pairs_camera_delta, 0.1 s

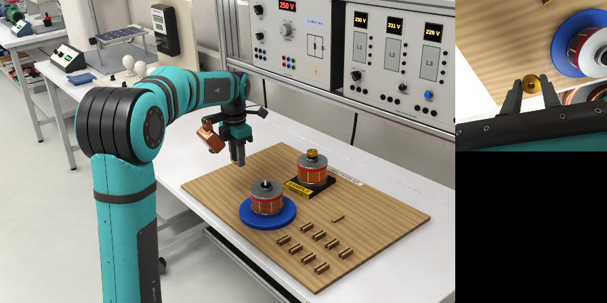R 29 23 1367, 8 88 48, 48 39 -79, 31. Camera 796, -9 -88 -47

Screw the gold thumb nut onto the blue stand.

position x=+39 y=+0 z=-74 rotation rx=-1.4 ry=-8.6 rz=-4.9 grip=-31
